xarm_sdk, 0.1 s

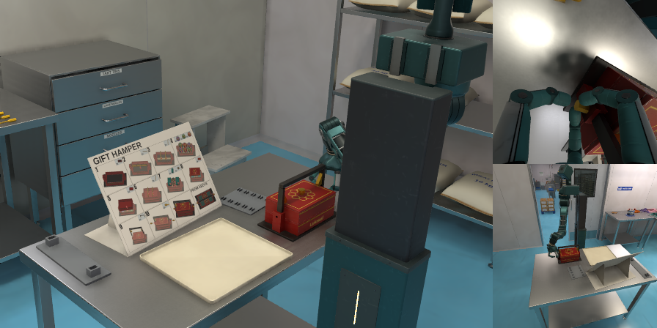R 247 412 45, -23 3 -97, -97 1 23, 15, tips 0 -16 135, 14 8 136, -14 8 136. Base. Camera -1283 -625 936, 68 62 -40, 69 -73 4
arm.set_servo_cartesian([247.2, 411.7, 45.1, 166.6, 1.5, -90.9])
arm.set_gripper_position(87)
arm.move_thumb(0.0, -15.5, 135.3)
arm.move_index(13.8, 8.0, 135.9)
arm.move_middle(-13.9, 8.0, 135.8)
base.move(0.0, 0.0, 0.0)

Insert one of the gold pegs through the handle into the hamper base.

arm.set_servo_cartesian([245.8, 412.3, 45.0, 166.0, 1.6, -90.9])
arm.set_gripper_position(75)
arm.move_thumb(0.0, -15.2, 135.6)
arm.move_index(12.8, 7.0, 134.9)
arm.move_middle(-12.9, 7.0, 134.8)
